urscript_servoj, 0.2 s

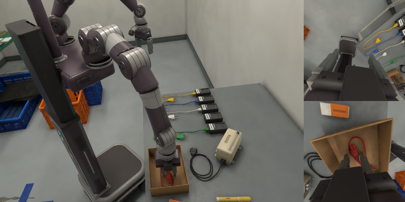R joints 95 78 14 67 2 22 36, 25 -631 813, 1 1 -100, -74 67 0, 34. L joints -37 34 20 87 0 40 37, 406 -78 1071, 0 0 -100, 0 -100 0, 94. Torso joints 859. Camera -323 -1041 1605, 48 63 -61, 74 -66 -11
servoj([1.6562, 1.3532, 0.2470, 1.1695, 0.0274, 0.3781, 0.6237]) # right
rq_move(162) # right
servoj([-0.6514, 0.5891, 0.3433, 1.5195, 0.0013, 0.6903, 0.6500]) # left
rq_move(0) # left
set_torso([0.859])

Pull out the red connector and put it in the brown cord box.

servoj([1.6573, 1.3556, 0.2460, 1.1667, 0.0269, 0.3798, 0.6230]) # right
rq_move(153) # right
